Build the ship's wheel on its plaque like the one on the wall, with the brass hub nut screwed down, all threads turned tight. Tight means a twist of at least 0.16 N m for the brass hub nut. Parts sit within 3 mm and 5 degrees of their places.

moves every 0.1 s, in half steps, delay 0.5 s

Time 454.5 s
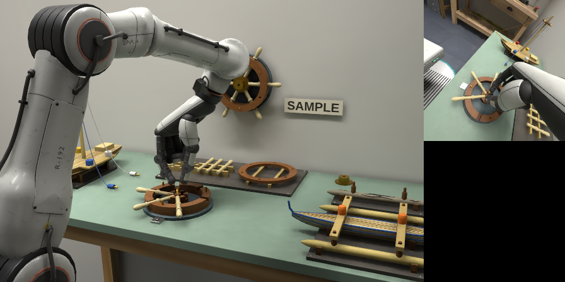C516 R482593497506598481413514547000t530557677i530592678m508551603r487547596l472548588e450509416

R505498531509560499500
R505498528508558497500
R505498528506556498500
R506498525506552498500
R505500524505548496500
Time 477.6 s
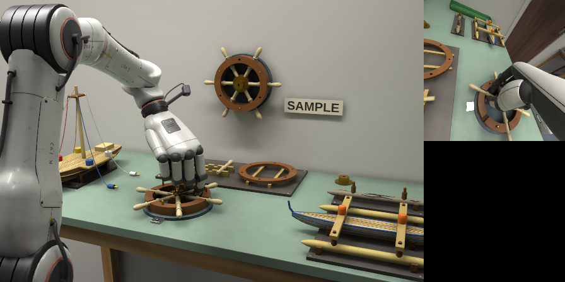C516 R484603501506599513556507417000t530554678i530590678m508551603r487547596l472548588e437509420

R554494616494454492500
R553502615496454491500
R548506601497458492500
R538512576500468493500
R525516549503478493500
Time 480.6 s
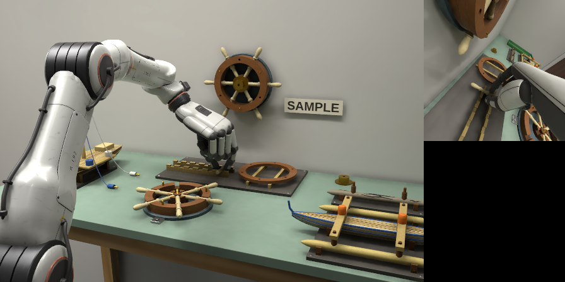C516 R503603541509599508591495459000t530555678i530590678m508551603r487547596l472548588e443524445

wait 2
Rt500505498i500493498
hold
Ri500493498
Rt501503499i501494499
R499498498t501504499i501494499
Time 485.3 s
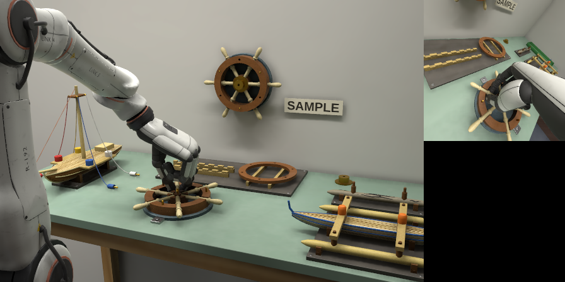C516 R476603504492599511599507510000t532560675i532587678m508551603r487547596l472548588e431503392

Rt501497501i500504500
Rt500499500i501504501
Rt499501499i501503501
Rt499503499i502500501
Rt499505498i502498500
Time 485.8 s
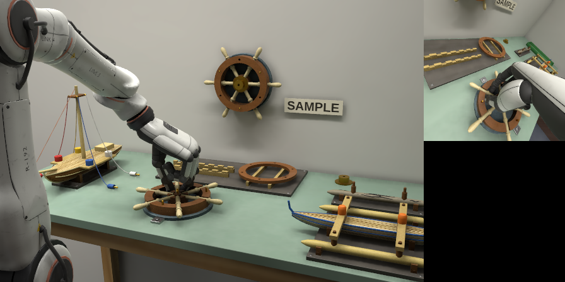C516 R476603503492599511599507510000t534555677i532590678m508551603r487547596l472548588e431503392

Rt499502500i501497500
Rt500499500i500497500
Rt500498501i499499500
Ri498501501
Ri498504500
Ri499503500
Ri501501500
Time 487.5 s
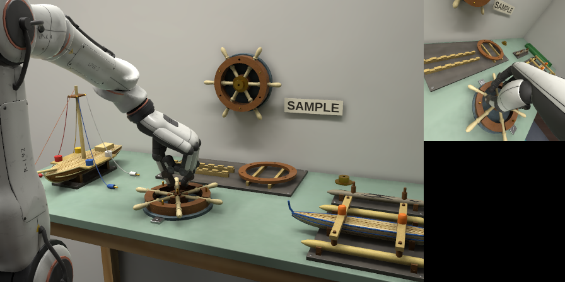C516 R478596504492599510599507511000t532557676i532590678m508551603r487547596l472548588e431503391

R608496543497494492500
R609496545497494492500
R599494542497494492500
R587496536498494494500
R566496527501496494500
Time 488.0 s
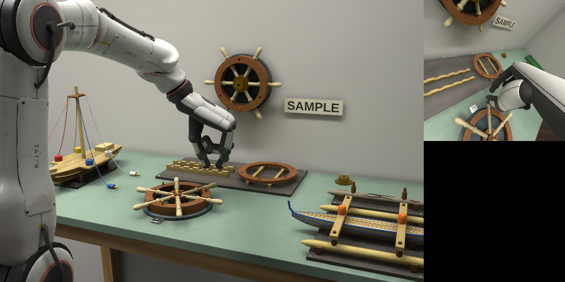C516 R501591513494600505599505516000t531558676i530591678m508551603r487547596l472548588e436504403

R547496518501498494500
R523496508
hold
hold
hold
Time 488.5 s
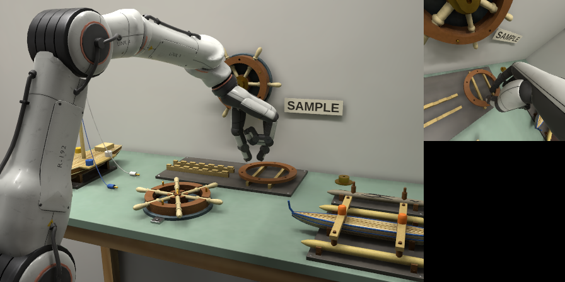C516 R529590525497600500598503522000t530558676i530591678m508551603r487547596l472548588e449511422

R500498500
hold
Rt500496501i500506500m500500501
Rt498472505i500527500m500509519r499502507l501500502
Rt495435500i500564489m499540550r497520540l500503522
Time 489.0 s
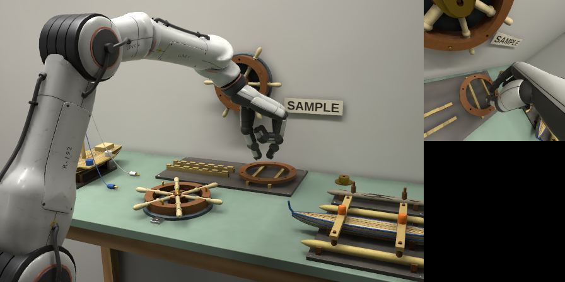C516 R532590526499600500597501522000t530558676i530591678m508551603r487547596l472548588e451512424

Rt495410482i500577475m498591554r493568563l492539557
Rt499425473i499561471m498619524r493625540l485602548
Rt494454475m499585497r498610508l480623504
Rt495481485i500512490m500539489l491584476
Rm500515493r503518491l501530478
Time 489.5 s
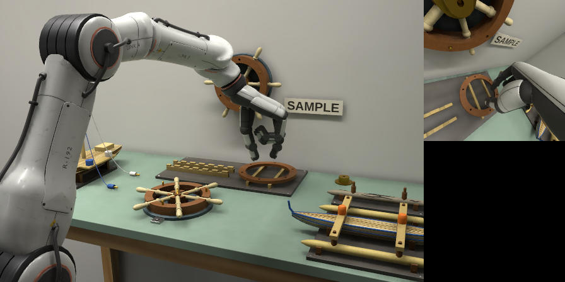C516 R532590526499600500597500522020t529541680i530609679m508555615r487547601l472547590e451512424

Rt501497496r501511493l502511487
Rt500498498r500508495
Rt500499498m500502499
R500502500t500506503i500494506m500495506r500494507l503492510
R502504506t500510509i500488512m500489512r500488512l504489513
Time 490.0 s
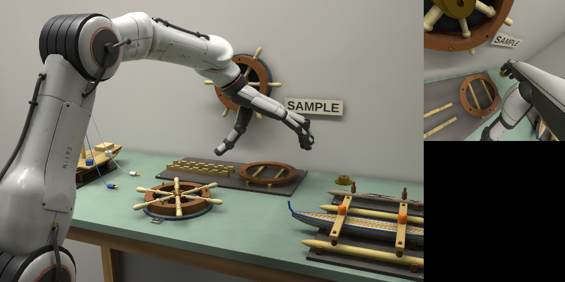C516 R532590526500600500597500522136t521450652i530684648m506677652r482677648l454672625e450512424

R505510511t500512512i500488512m500488512r500488512l504489513
R507514517t500512510i500488511m500487511r500488511l502489510
R511518522t500511507i500488510m500489509r500489509l501495505
R511524526t500509505i500495504m500495504r500495504l500497503
R510530525i500495504m500496504r500496503l500498502
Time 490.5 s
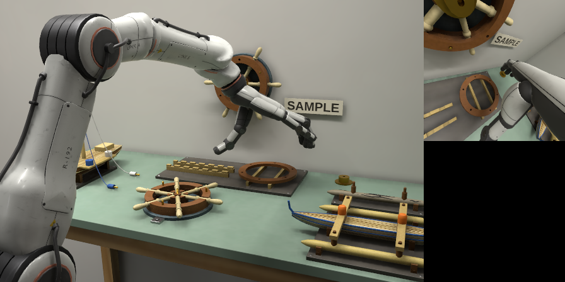C516 R532591527499600500598501522136t521453653i530679653m506680655r482680650l458672626e451513425

R508534519t500495498i500499500m500500499
R505532511t500491495i500499501m500498501
R504528505t500497498i500499501m500499501
R501522502t500503501
R500516500t500505502
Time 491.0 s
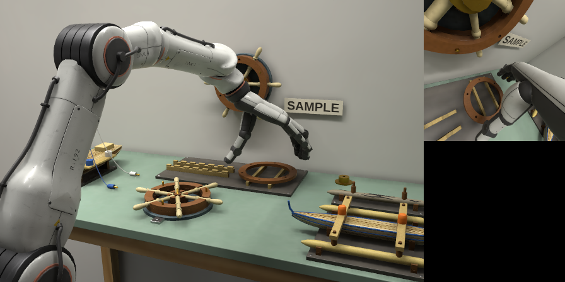C516 R535597533499600500597501522136t521469666i530665666m506666667r482666662l460662635e454517431

R499508498t500504502
Rt500504501i500497501m500498500
Rt500501501i501500500m500499500
Rt500500501i500501500m500501500
Rm500501500
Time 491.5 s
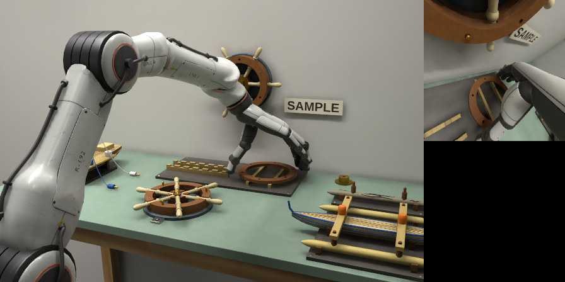C516 R536604535499600500597501522136t521466664i530663668m506664669r482664663l460661636e456519433

Rt500505504i500495504m500495504r500495504l500494504
Rt500511507i500489507m500489507r500489507l500489508
Rt500512507i500486508m500488508r500488508l500489508
Rt500509505i500486506m500487505r500488505l500490507
Rt501505502i500497501m500499500r500493503l500495503
Rt501510503i500497501
Rt500518504i500496501m500500499
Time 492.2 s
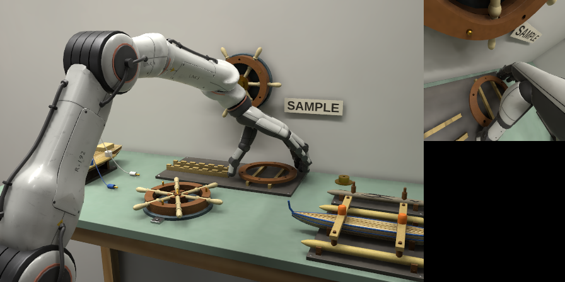C516 R536605535499600500598500522136t521472668i530661670m506661671r482662666l460657639e456519434

Rt500519504i499491502m500496500
Rt499516504i499489503m500494501
Rt499515504i499487505m500492502r500497501l500499501
hold
Ri500488504r500498500
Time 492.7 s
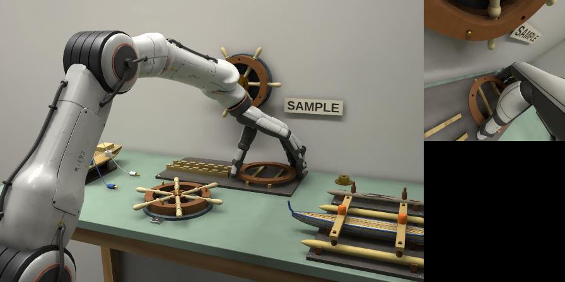C516 R536605535499600500597501522136t522478673i530654674m506654676r483648673l460646646e456519434

hold
R499490498
R499472498t499518504i499490503m501495500
R493448493
R478428484
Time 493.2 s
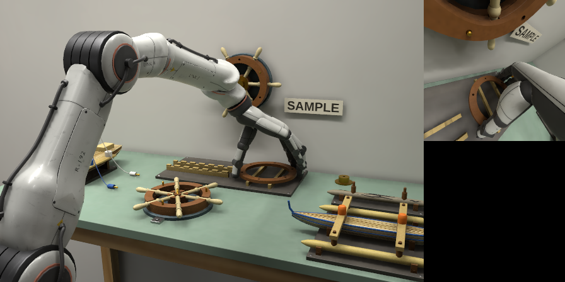C516 R536605535499600500598500522136t521479673i530654675m505654676r482647673l460646647e456519434

R452436468m500494501r500497501
R424466449
R406490437
R402498435
R403498437
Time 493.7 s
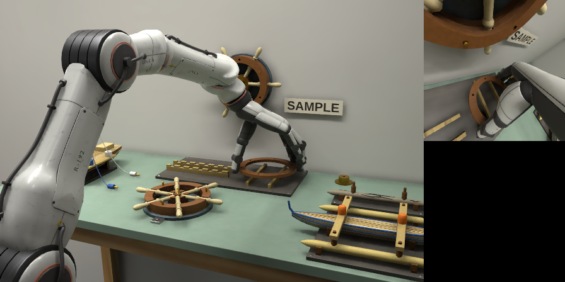C516 R535599534499600500598500522136t521480673i530654675m506654675r482648673l460645647e455518432

R404500436
R404500436
R403500434
R408498438t498515504i500488504r501497501
R414500441
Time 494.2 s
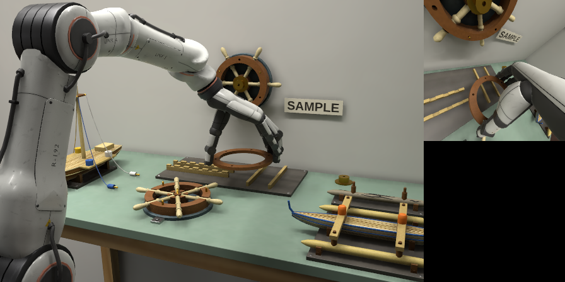C516 R513591520500600501597499522136t521481673i530654674m506655675r482648673l460645647e440506411

R426500452
R448500466
R470500479t500518504i499491503r500499500
R489500491
hold
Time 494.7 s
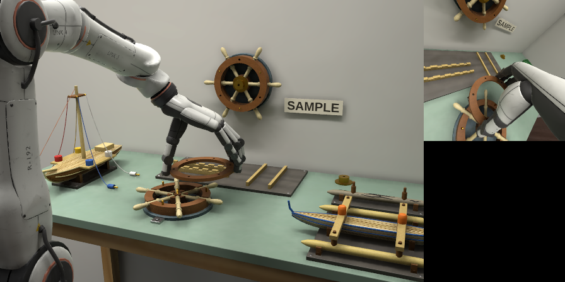C516 R488591503501600502598499522136t521479673i530654675m506654676r482647673l460645647e431503390

hold
Rt500515504i499488504r501497501
hold
R500500500
R498500501
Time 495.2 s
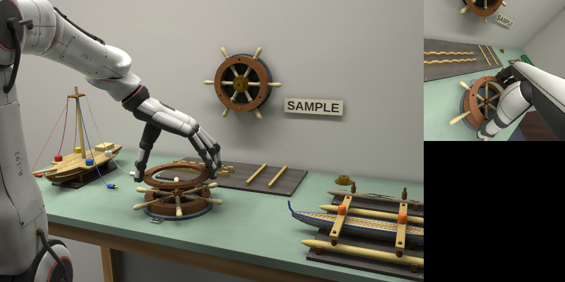C516 R478591496500600501598500522136t520480673i530654675m506654676r482648673l460645647e430503384

Rt501517504i499491503r500499500
hold
hold
R502514499503500500500
R503526498504500499500
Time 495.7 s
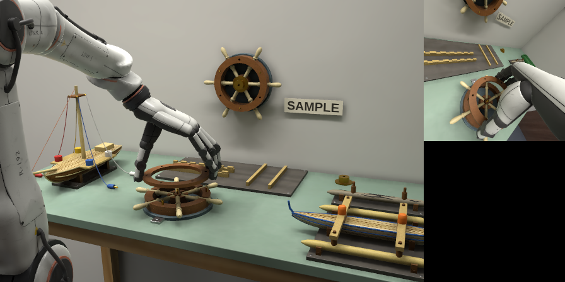C516 R478591497499600500598500522136t520479673i530653675m506653676r483647673l460645647e430503385

R503530498
R502522499t498515503i499489503r500497501
R500516500
R499512498
R499508498
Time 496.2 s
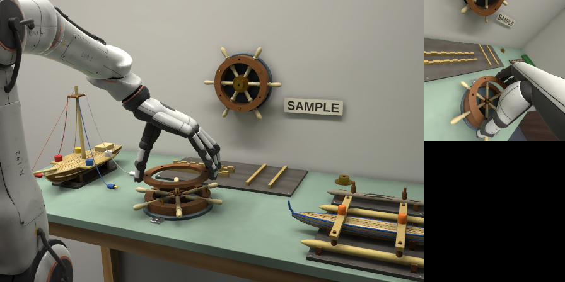C516 R477593497499600501597500522136t522480673i530654675m506654676r482648673l460645647e430503385

hold
R500500500
hold
hold
hold
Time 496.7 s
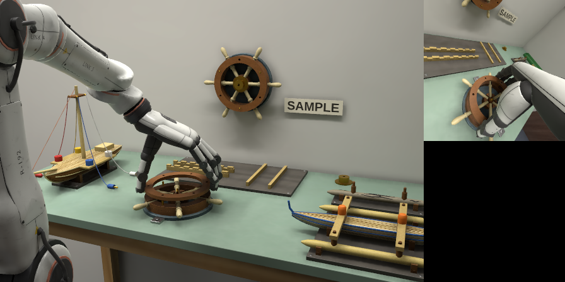C516 R478598497500600502597500522136t522481673i530654674m505654675r482648673l460645647e430503386

hold
R500500497498498501500t497514503i500488504m501493501r501498501
hold
R499500498498500501500
R499500498
R500502500
R502504499
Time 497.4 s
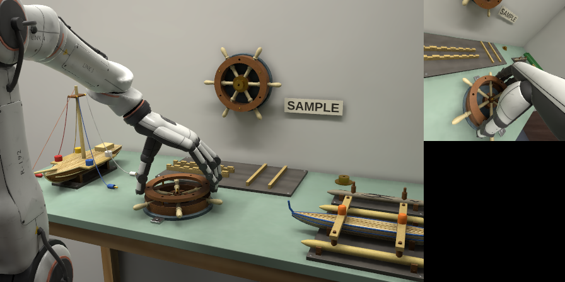C516 R478599497500600502597500522136t521481673i530654674m505654675r482648673l460645647e430503386

R502506499
R502506499
R500508500
R499508498t499514504i499489504
R500508497
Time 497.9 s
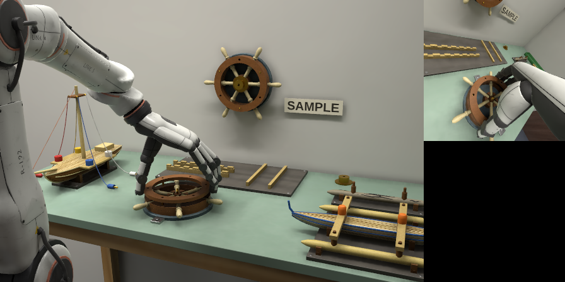C516 R477599497499600501597501523136t520481673i530654674m506654675r483648673l460645647e430503387

R502506499
hold
hold
R500498500500500500500t501516504i499490503r500499500
hold
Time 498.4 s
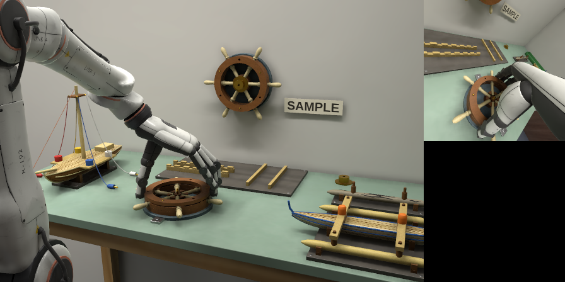C516 R477602497499600501597501523136t520480673i530654675m506654675r483648674l460645647e430503387

hold
R502500499
Rt500514503i499492502m500495501
R499500498t500506501i500497501m500498500r500499500
R499502498t500499500i500501500m500500499r500501500
Rt500497499m500500499r500501500l500501499
Rt500497498i500500499m500501499r500502499l500502499
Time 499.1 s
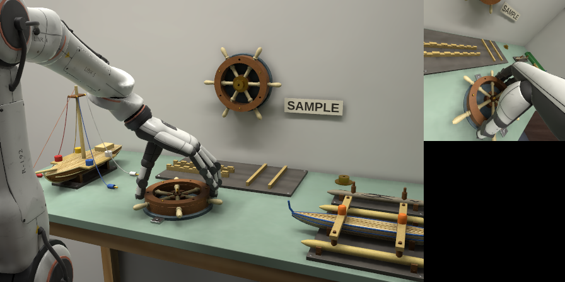C516 R478602497499600501597500523136t521479673i530653675m506653676r483647674l460645647e430503388

Ri500505498m500502499r500503498l500503498
Rt500496497i500505496m500505497r500505497l500505497
R499488498t500492495i500511493m500509494r500513492l501508494
R499476498t497494496m500507496r500510494
R502460499t499497497i500503497r500509494l501507495
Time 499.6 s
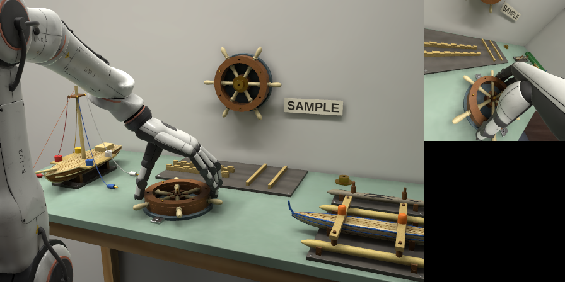C516 R478602497499600501597500523136t521477672i530656674m506655674r483649673l460645647e430503388

R502448499t501500499i500498500l500506496
R500452497i500497501
R499466498l499506496
R500482500l498506496
hold
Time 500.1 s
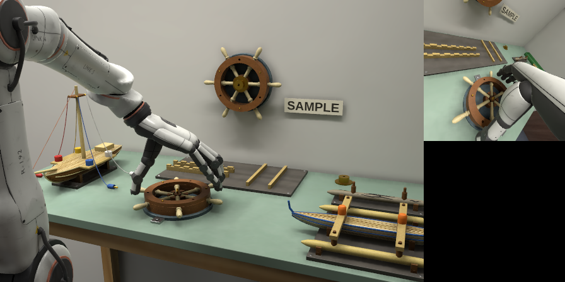C516 R477599497499600501597500523136t520470667i530667667m506664669r482661666l462651643e430503387

hold
Rl500501499
Rt500501501i499498501m500494501
Rt500504504i496494504m500467500r499479504l501493505
Rt501509507i493490507m501417476r500425493l503457516
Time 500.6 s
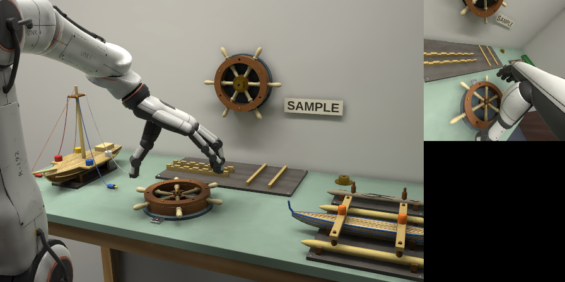C516 R477590497499600501597500523136t521470666i530663668m506664669r482664663l460659637e430503384

Rt502514508i493488507m502412447r502402459l508410498
Rt501512506m503440440r504424435l510406453
Rt499506502i498494502m502480461r503469442l507444434
Rr501494470l502486457
Rm500499496r501499490l500500487
Rr500500497l501500497
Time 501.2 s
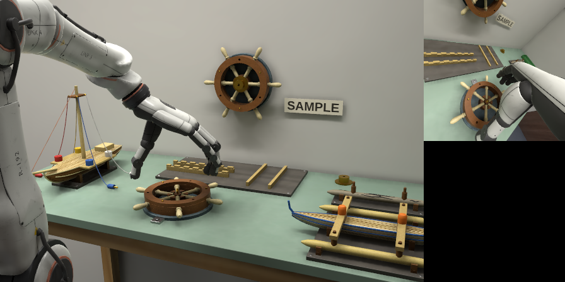C516 R477590497499600501597500523136t522474670i526658672m506621667r482633668l461647645e430503384

Rr500500498
Rl501500497
Rr500500499l500501498
R502498499t500508502i500498501l500501498
R518498504496494501500t500514502i500492501
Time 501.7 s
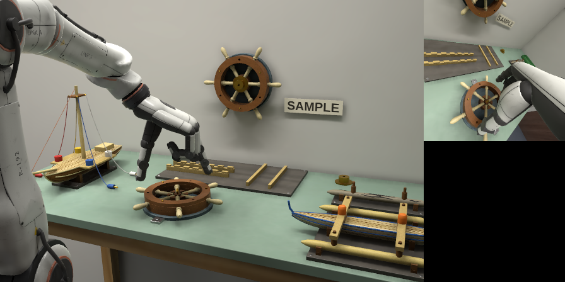C516 R477590497499600501597500523098t521484675i522645677m509562606r486557596l469554589e430503384

R535498512492486499500t500517501i500488500
R558500520488474497500t500512500i500488500
R580498526483464493500t500510500i500490500
R598498533480458490500t500512500i500488500
R605498536481454487500t500513500i500489500
R610500537481452484500t500511500i500489500
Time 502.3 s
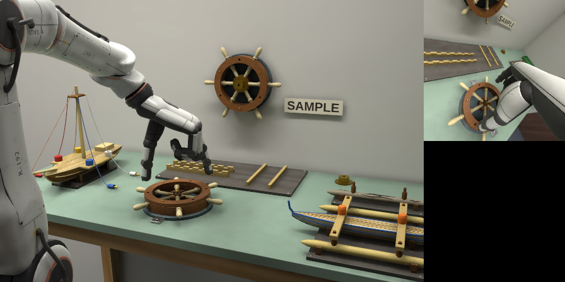C516 R481590498500600498596501527080t522498677i522636678m508562606r486557594l470555585e430503386

R611500534483452480500t500510500i500488500
R611500534485450479500t500510500i500488500
R609500532486450478500t500509500i500488500
R609500532489452474500t500509500i500488500
R607500529491452474500t500509500i500494500
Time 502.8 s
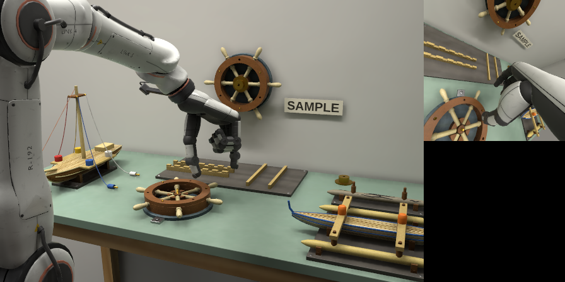C516 R504590505510598482581502559055t522514677i522620678m508562606r486557594l470555585e434503398

R598500526494454475500t500509500i500494500
R590502522496460478500t500501499i500496499m500500499
R577504518498464480500t500504499i500490498m500500497r500500497l500501498
R566504517500470483500t500502500i499498500m500501500r500501500l501500500
R557504514501474484500t500505500i500497500m500501500r500500499l501500499
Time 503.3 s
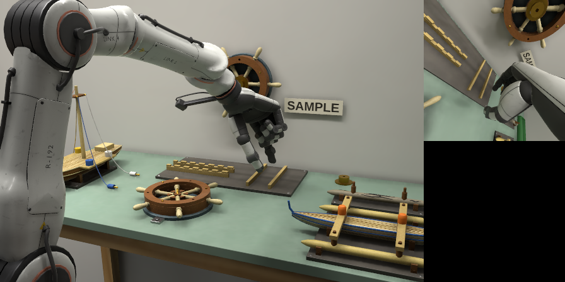C516 R538590515541589478543502590030t522530677i522601678m509561606r486557594l470555585e446507412

R548506512502476486500t499499501i499502501m500501502r500500502l500500501
R541506510502480489500t499500500m500500501
R537506508502482489500r500500501
R533506508503484490500t500501500
R531508505501486492500l501500500
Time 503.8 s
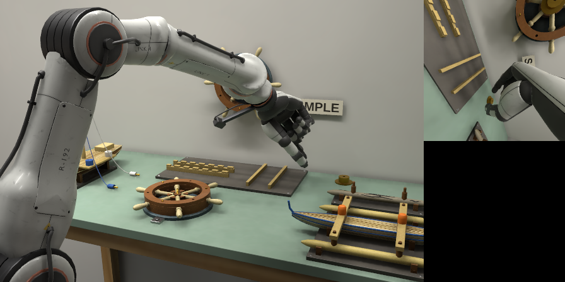C516 R559591521560580491513501599021t522536676i522595678m509562604r486557593l470555584e455511417

R526506506503486493500
R524504505503488493500
R521502505501490494500
R512502503499492496500
R506500501500496497500
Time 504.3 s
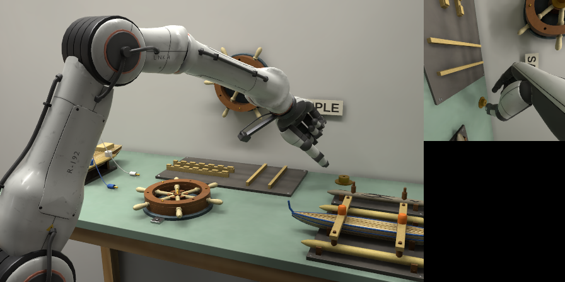C516 R570593524567574501497501600021t521537677i521596678m509562605r486557594l469556585e461514419

hold
hold
hold
hold
hold
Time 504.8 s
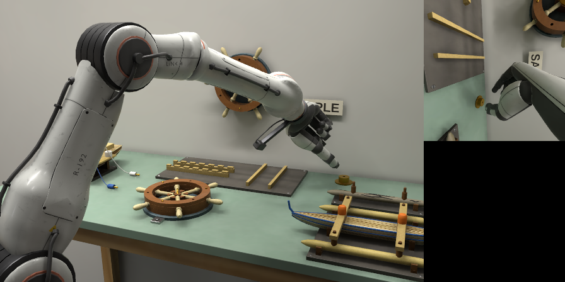C516 R575594525570571507489501599021t521537677i521596678m509562605r486557594l470556585e465516420

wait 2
R503502498
R510508497
R519516499
R524522500
R529526499
R529528499502500499500i501500500
R522530499
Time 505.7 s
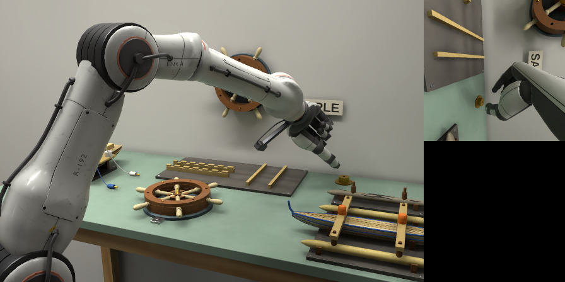C516 R576595525570571507489500599021t521537677i521596678m509562605r486557594l470556585e465516420

R512528499
R504518499i499500500
R500514497
R499506498
hold
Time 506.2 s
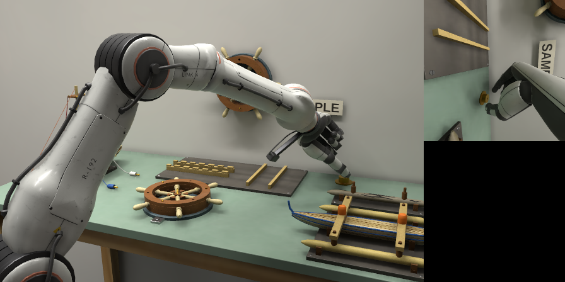C516 R583602525570571507490500599021t521537677i522596678m509562605r486557594l470556585e470520423

hold
hold
Rt501505500i500494500
hold
Rt500505500i500493500
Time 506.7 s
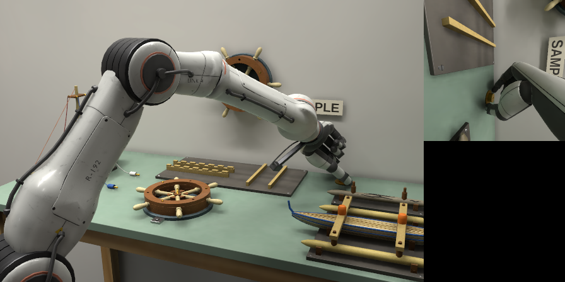C516 R584607525570571507490500599021t521537677i522597678m509562605r486557594l470556585e473522425

Rt500504500i500493500
Rt499504500i500493500
Rt499500500i500497499
Rt500504499i501495498m500500499r500500499l500500499
Rt501508497i501492497m500500496r500500496l500500496
Rt501508498i501493498l501500496
Rt501505499i500496499m500500495r500500496l501501496
